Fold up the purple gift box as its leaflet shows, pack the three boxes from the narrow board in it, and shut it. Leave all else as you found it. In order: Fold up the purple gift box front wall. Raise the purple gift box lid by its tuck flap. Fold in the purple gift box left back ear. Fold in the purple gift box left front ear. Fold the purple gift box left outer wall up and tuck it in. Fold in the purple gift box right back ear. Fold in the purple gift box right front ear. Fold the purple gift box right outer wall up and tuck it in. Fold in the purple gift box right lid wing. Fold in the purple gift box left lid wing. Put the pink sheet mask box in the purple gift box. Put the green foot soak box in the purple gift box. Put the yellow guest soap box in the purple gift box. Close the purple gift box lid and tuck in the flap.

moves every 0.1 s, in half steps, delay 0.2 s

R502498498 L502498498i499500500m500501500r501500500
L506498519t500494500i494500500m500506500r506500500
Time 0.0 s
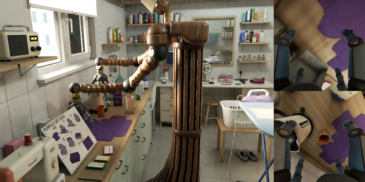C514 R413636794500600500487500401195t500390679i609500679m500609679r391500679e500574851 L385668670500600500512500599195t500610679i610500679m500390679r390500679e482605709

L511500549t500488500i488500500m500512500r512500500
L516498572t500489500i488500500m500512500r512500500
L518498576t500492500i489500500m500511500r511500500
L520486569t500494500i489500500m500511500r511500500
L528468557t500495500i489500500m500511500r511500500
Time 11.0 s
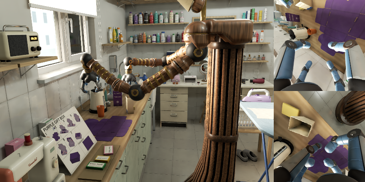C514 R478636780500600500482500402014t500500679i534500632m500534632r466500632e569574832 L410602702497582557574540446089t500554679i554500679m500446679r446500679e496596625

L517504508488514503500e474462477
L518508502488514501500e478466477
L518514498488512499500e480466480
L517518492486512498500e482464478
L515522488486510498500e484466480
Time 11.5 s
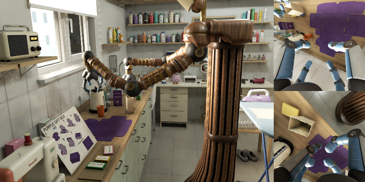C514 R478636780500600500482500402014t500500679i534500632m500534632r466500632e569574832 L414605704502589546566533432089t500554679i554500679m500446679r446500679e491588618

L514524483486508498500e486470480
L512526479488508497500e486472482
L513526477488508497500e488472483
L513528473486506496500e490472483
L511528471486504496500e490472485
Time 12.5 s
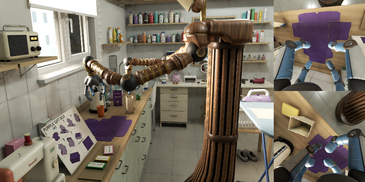C514 R478636780500600500482500402014t500500679i534500632m500534632r466500632e569574832 L420621692511597523558512420089t500554679i554500679m500446679r446500679e486576605

L508520469491500495500e495482493
L507518473492500497500e494484495
L507514475494502497500e496488498
L507512477494502497500e496488500
L504512478494500497500e496490502
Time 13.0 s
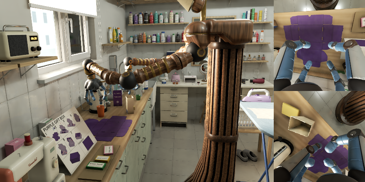C514 R478636780500600500482500402014t500500679i534500632m500534632r466500632e569574832 L421626685514598515558504418089t500554679i554500679m500446679r446500679e485572601

L504508482e496492504
L504506486498500498500e498494504
L503502490498500500500
hold
L504498498
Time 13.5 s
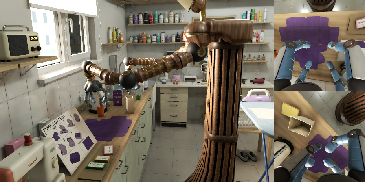C514 R478636780500600500482500402014t500500679i534500632m500534632r466500632e569574832 L422629681516598511558500418089t500554679i554500679m500446679r446500679e485571599

hold
hold
hold
R455512487506490503500 L501522490
R406526473511480507500 L500546484
R387534467515474508500 L496560481
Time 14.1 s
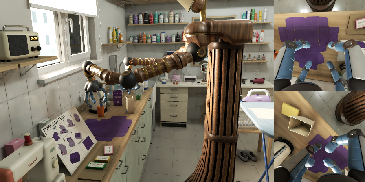C514 R475637780499600501484501401014t500500679i534500632m500534632r466500632e566574830 L422630680516598511558500418089t500554679i554500679m500446679r446500679e485572599

R387532467515474508500e402480443 L496558481
R389532469515474510500e406480437 L500554482500500500500
R391530470515474512500e413486432 L504548484
R393530470515474512500e416490426 L505528489
R400528473515478512500
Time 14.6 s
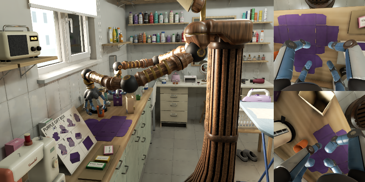C514 R446646773494599512505512401014t500500679i534500632m500534632r466500632e540570815 L421645676517598511558500418089t500554679i554500679m500446679r446500679e488579598

R438516483509486509500
hold
R500496500502498504500
hold
hold
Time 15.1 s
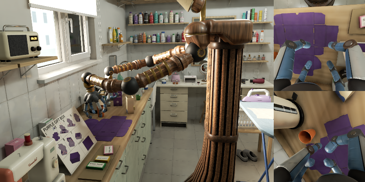C514 R429651769487597518518520404014t500500679i534500632m500534632r466500632e531569806 L421648675516598511558500418089t500554679i554500679m500446679r446500679e489580598

hold
R502500498 L502500500
R504498496 L502500502
hold
hold
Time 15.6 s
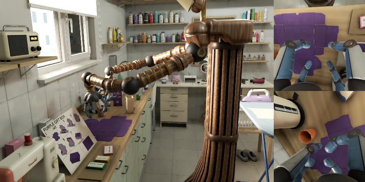C514 R429651769486597518518521404014t500500679i534500632m500534632r466500632e531569806 L421648676516598511558500418089t500554679i554500679m500446679r446500679e489580598

hold
R502502500 L502502498
R502512500e493514491 L502512498e495504509
R502526498e493528491 L504526498e495520509
R502538498e493540491 L502538498e497536510
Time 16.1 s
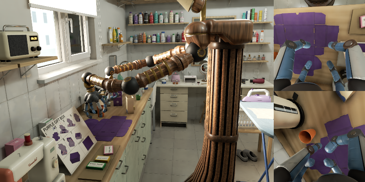C514 R429652769486597518518521404014t500500679i534500632m500534632r466500632e531570806 L421649676516598511558500418089t500554679i554500679m500446679r446500679e488580598

R502548498e493548489 L502546498e499544512
R502550498e495550489 L502550498e499544512
R502542498e495546491 L504544500e497540512
R504540500e495544491 L504540500e497540512
R504536500e495540493 L504534498e497538510
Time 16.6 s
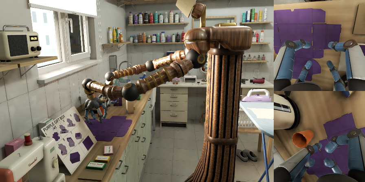C514 R429664769486597518518521404014t500500679i534500632m500534632r466500632e531582805 L421662676516598511558500418089t500554679i554500679m500446679r446500679e489592598

R502538498e493542491 L502538498e497538512
R502536498e493542491 L502538498e497536512
R502538498e493540491 L502538498e497536512
R502536500e493538493 L502534498e497536510
R502536498e493542491 L502536500e497538510
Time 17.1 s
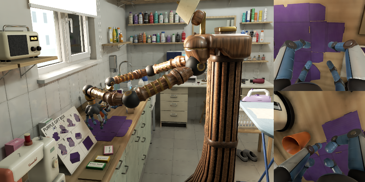C514 R429675769486597518518521404014t500500679i534500632m500534632r466500632e531592805 L421673676516598511558500418089t500554679i554500679m500446679r446500679e489603598

R502532498e495540493 L502532500e495536509
R502522498e492532495 L504522498e495528509
R502508500 L504508498
L502500498
hold
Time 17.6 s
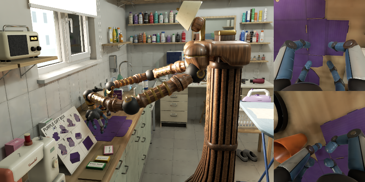C514 R429683769486597518518521404014t500500679i534500632m500534632r466500632e531601806 L421680676516598511558500418089t500554679i554500679m500446679r446500679e488611598

hold
hold
hold
R502504498 L502504500
R502508498 L502508498
R502510498 L504510498
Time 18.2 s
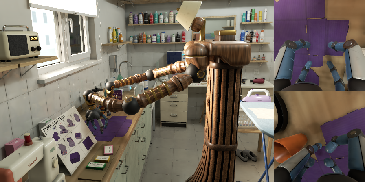C514 R429683769486597518518521404014t500500679i534500632m500534632r466500632e531601806 L421680676516598511558500418089t500554679i554500679m500446679r446500679e488611598

R502508498 L502510498
R502510498 L502510498
R502510500 L502508498
R502510500 L502508498
R500508498 L502508498
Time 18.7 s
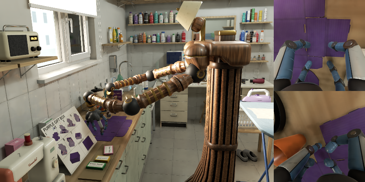C514 R429686769486597518518521404014t500500679i534500632m500534632r466500632e531602805 L421683676516598511558500418089t500554679i554500679m500446679r446500679e489613599

R500508498 L502510498
R502508498 L502510498
R504498498 L504496498
L504494500r498500501
hold
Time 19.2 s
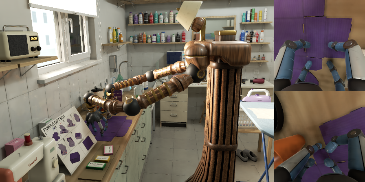C514 R429688769486597519518521404014t500500678i534500632m500534632r466500632e531603804 L421685675516598511558500418089t500554679i554500679m500446679r447500678e489613599

hold
hold
Rt500499501 L502498498
R505500494 L506500497
R510502485500502500500 L517502494
R520504480 L527504491
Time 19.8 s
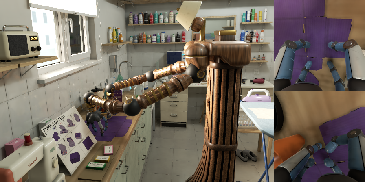C514 R429688769486597518518521404014t500500679i534500632m500534632r466500632e531603804 L421685676516598511558500418089t500554679i554500679m500446679r445500679e489614598

R532504479 L535504490r500501500
R538504482t500501499 L539502490
R538504486t500501499 L539502492
R538504488t500501499 L537502490
R538504488t500501500 L536502488
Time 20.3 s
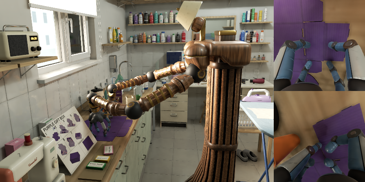C514 R435687764485597519517521404015t500499679i534500632m500534632r466500632e534605807 L429685673515598511558500418089t500554679i554500679m500446679r446499679e493618591

R536504486t500501500 L536502486e512510479
R536504484e508504505 L536502484e512508479
R536504482e506504505 L534502482r499502500e514512479
R535504478 L534502480e516514480
R535504478 L534502480r499502501e516514480
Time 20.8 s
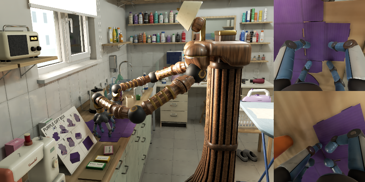C514 R445687761485597519517521404014t500500679i534500632m500534632r466500632e538607810 L438685669515598511558501418089t500554679i554500679m500446679r446499678e498622584

R535504478 L532500479e516512480
R535504478 L534500480r498502501e516512480
R535504478t500500499 L534502480e518512480
R537504478 L534502480
R537504478 L532502479
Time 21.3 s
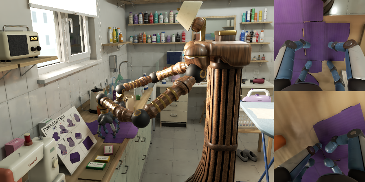C514 R452687756485597519517521404014t500500679i534500632m500534632r466500632e540608812 L446685664515598511558501418089t500554679i554500679m500446679r445500679e503626576

R535504478t500501499 L532502479
R534504482t500502499 L534502482
R530502487 L530502487
Rt500500501
R504492500t500502500 L502492500
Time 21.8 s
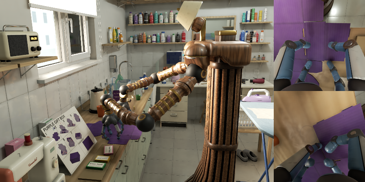C514 R461688751485597519517521404014t500501678i534500632m500534632r466500632e543611813 L454685659515598511558501418089t500554679i554500679m500446679r445500679e509629571

R495476508t500500501 L494476501
R495470509t500499500 L494470501r501500500
R499482506 Lr501499500
L502496500
Rt500499501
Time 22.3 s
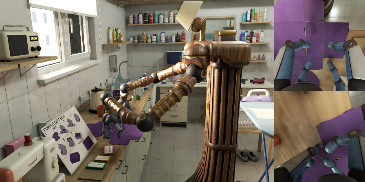C514 R461684752486597519517521404013t500501678i534500632m500534632r466500632e543609814 L454681659516598511558500418089t500554679i554500679m500446679r444501679e508627571

hold
R513496493490510503500 L504500517498500504500e489494511
R536492484473528505500 L509504549495500509500e478492532
R552488482461540506500 L512506574490500513500e470494551
R557488480457542507500 L511506582490500515500e467494559
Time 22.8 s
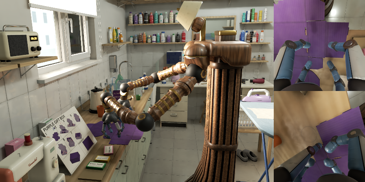C514 R462683750486598514511515402014t500500679i534500632m500534632r466500632e548613816 L454681662514598510558500418089t500554679i554500679m500446679r445501679e506627574

R555490480457542507500 L509506580490498515500
R555490476457542507500e604576506 L510508576490498515500
R555490476457542505500e611578496 L510514557493500511500
R557492474457542505500e617582483 L505520527
R557492472457542507500e622580473 L502524504
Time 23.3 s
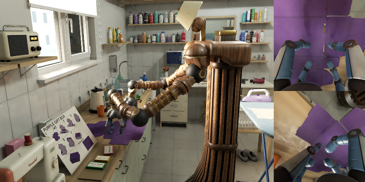C514 R477680743477596482472476407014t500500679i534500632m500534632r466500632e577633819 L456684683502600501558500419089t500554679i554500679m500446679r445501679e498625589

R556490470457542507500e620548489 L500526496
R560494466463536506500e606516504 L502524496r500499500
R571502458475524503500e588508502
R579510444486512500500e574518488
R586516435 Lt500501501m499499501r500499501
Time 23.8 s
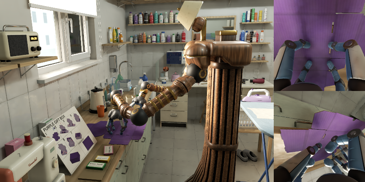C514 R492678734460583460445444438014t500500679i534500632m500534632r466500632e608645816 L456687685500600500558501419089t500554678i555500678m500446678r445501678e499626590

R588520433
R582524437e532496504
R564534449e514480520 Lr500498501
R542546464e495470530 Li501500501
R521550476e483478524 Lm499498501
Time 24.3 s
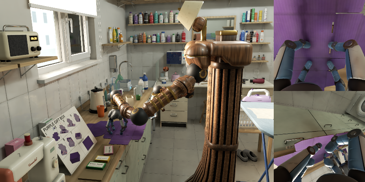C514 R514683718458581458443441443014t500500679i534500632m500534632r466500632e621646814 L456687685500600500558500419089t500554679i555500678m501446678r445501678e499626590

R502544480e483498506 Lt500501501i501500502r500498502
R486532482e481510492
R472518485e471516487 Lm498498502r500497502
R463506488 Lr499497502
R459500487
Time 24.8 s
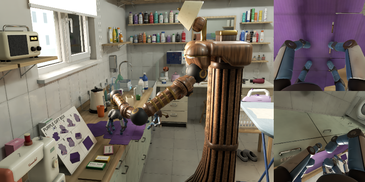C514 R516694712459581458443441442014t500500679i534500632m500534632r466500632e616646815 L456687685500600500558500419089t500554679i555500679m501446679r446501679e499626590

R467500490 Lm498497501
R485500494
Rt500499500
Lt500502500r499496501
Rt500501499
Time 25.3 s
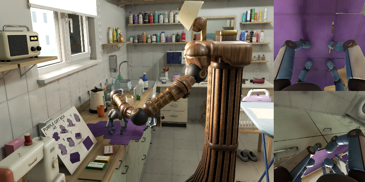C514 R509695710459581458443441442016t500499680i534500632m500534632r466500632e610648813 L456687685500600500558500419088t500554679i555500679m501446679r446501679e499626590

R500488500 Lm497496500
R500470500t500502499 Lr498496501
R496454500
R492446499e480500498
R482442500502500498500t500504498 Lm499498501
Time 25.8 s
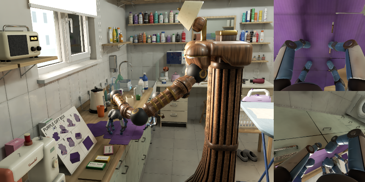C514 R509691710459581458443441442016t500498680i534500632m500534632r466500632e608647814 L456687685500600501559500419091t500555679i555500679m499444679r446501679e499626590

R474442501505500494500 L504524496m500498501
R461450504509500493500t500505497 Lr498495502
R453460505509500493500t500507496 Lm500499501
R449470506509500493500t500508496 Lt500502501m501499501
R445478506509500493500t500509495
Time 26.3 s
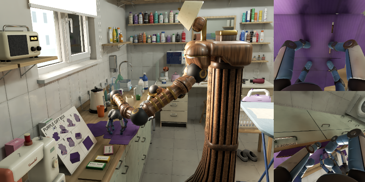C514 R502677711463584461441446440019t500495681i534500632m500534632r466500632e593647812 L456687685500600501559500419091t500555679i555500679m499444679r446500679e499626590

R443490506509502493500t500509495 Lm501500501
R443500506509502493500
R451510507509500495500t500506497 Lm502500501r497495502
R463516504506500497500 Lm502501500
R475520503506500497500t500502499
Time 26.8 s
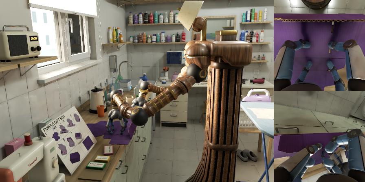C514 R488674713470590468437456437012t500503677i534500632m500534632r466500632e574642809 L456687685500600501559501419091t500555679i555500679m499444679r446500679e499626590

R484522502
R490520501504502498500 Lm502501500
R494518499t500499500 Lr496495501
R494516497502500498500 Lm502502500
Rt500495503 Lm502502500r496496501
